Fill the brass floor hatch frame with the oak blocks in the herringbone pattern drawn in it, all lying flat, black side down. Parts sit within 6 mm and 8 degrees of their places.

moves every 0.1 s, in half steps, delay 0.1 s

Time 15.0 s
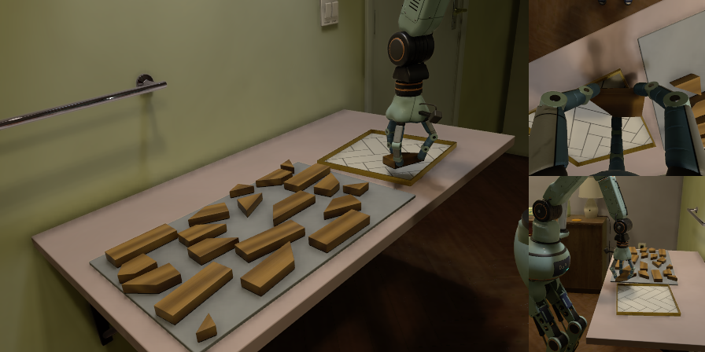C524 R578598502499600500401499513058t500464646i532518647m466519647e595460461

R568500596501520498500
R569502595501520498500
R569502595500518500500i493495498
R568502594500518500500
R568504594501520498500
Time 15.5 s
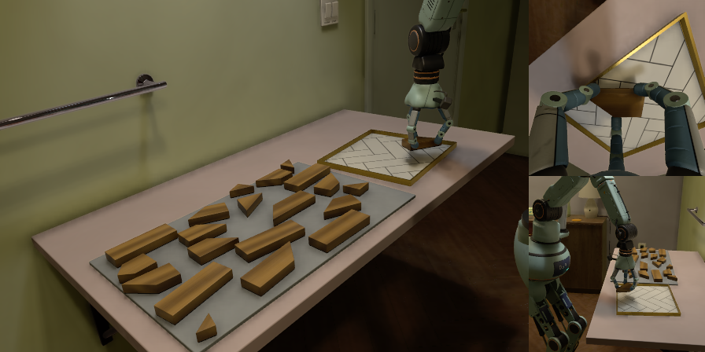C524 R597598528499600499405499530058t500464646i531517646m466519647e606468472

R561506586503518500500i492498498
R553508573503514500500
R540508558501512498500
R531506541501510498500
R518504525
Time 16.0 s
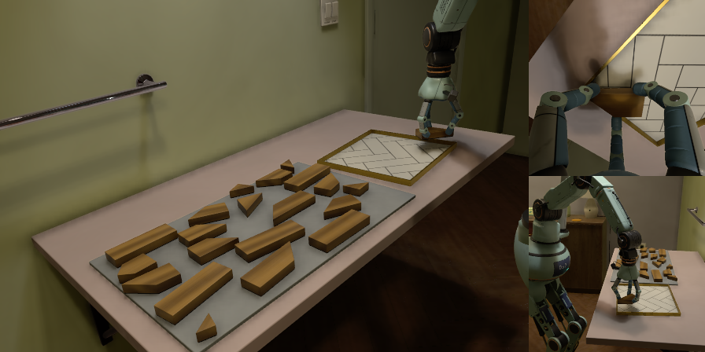C524 R611600548500600500410500544057t500464646i531516646m466519646e614481482

R510504513
R503502505
R502500501i492500498m509493498
hold
R500500500500502500500
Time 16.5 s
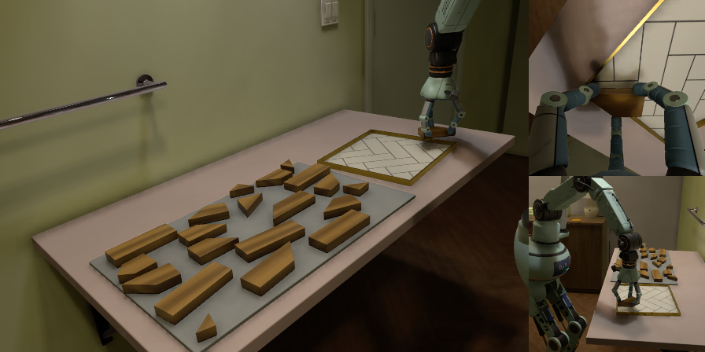C524 R613600551500600500411500545057t500464646i530517646m466519647e616484483

Ri494497499m511495498
hold
R498502499
R497510500500498500500
R494520500
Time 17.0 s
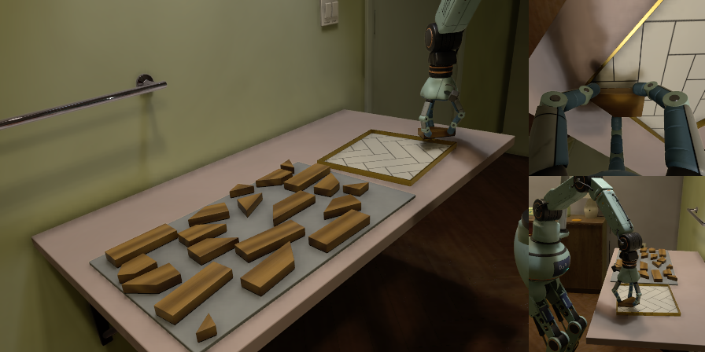C524 R613601551500600500411500545057t500464646i531516646m466519647e616484483

R497524500501498498500
R500522500i492498498
R502516501
R502512501
R502508501
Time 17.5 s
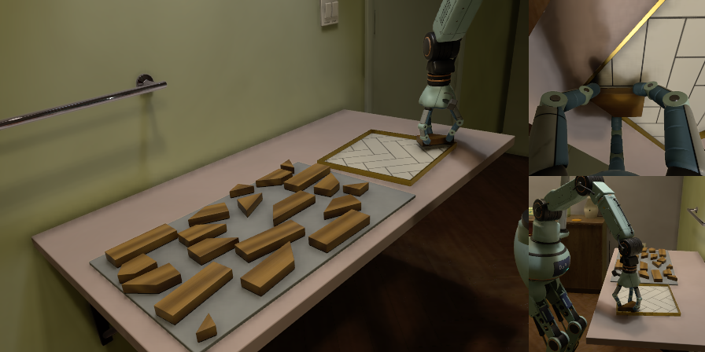C524 R613606551500600501410500544057t500464646i531516646m466519647e615487485

R503506500
hold
hold
R500500500
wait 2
Rt500503499i496499499m505497499
Rt500501500i499500500m501500500
Rt500498500i502501500m498501500
R500498500t500495500i504502500m497502500
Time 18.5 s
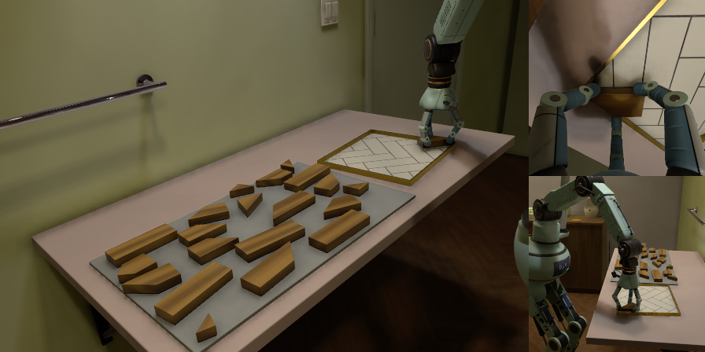C524 R613607551500600501410500544059t500464646i532516646m465520647e615488485

R500486500m497502500
R500470497i503502500m498501500
R491454492i502502500m500500499
R477444484500502500500t500499500i502502500
R459450468i501502500m501500500
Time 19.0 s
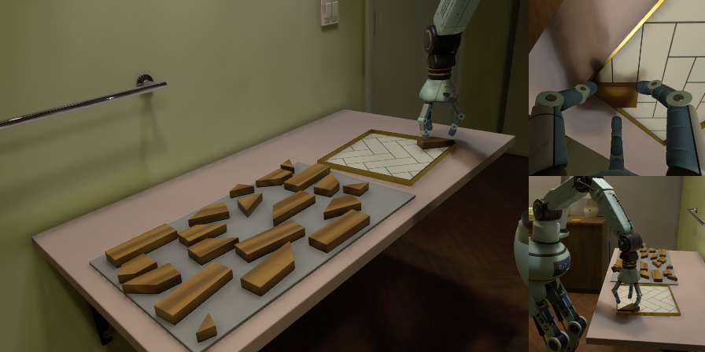C524 R612600550500600501410500544067t500459646i536519646m463521647e615484483

R441462453498504499500
R421480439498504499500
R406492429500504500500
R400500423499506502500
R400500423499506502500
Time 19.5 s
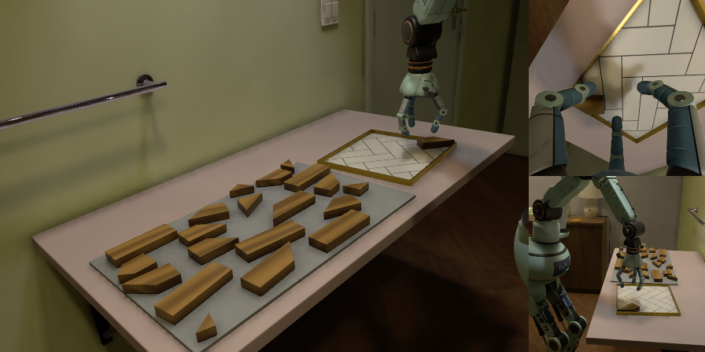C524 R592593535501600501412500548068t500458646i536521646m463521647e606471474

R401500425499506502500
R401500425
R401500425500504500500
R403500423500506500500
R401500422499506502500
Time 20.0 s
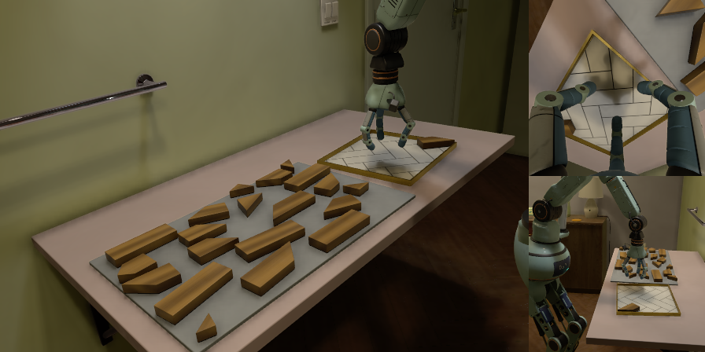C524 R565593514501600501415500552068t500458646i536521646m463521647e592465465

R401500425499506502500
R400500423499506502500
R401500425499504502500
R401502425499504502500
R400502423499506502500
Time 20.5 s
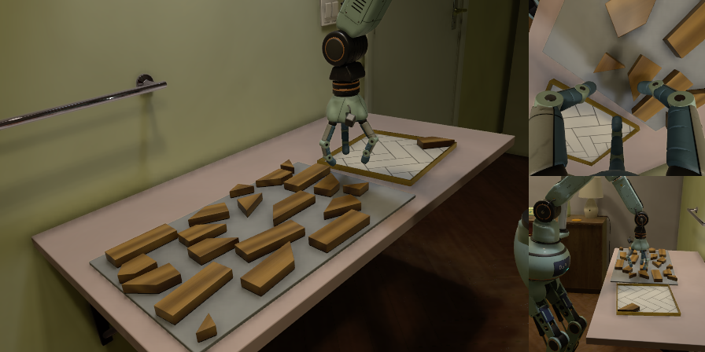C524 R539593493500600501418500557068t500458646i536521646m463521647e579463455

R400500423499506502500
R401500422499506502500
R403500423
R401500425500504500500
R401500425500506500500
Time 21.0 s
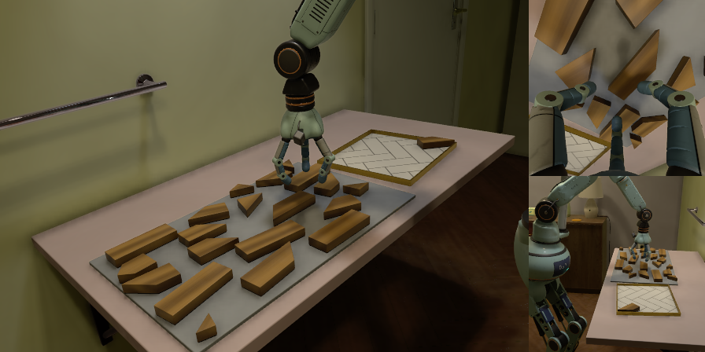C524 R512593472500600501420500561068t500458646i536521646m463521647e565467445

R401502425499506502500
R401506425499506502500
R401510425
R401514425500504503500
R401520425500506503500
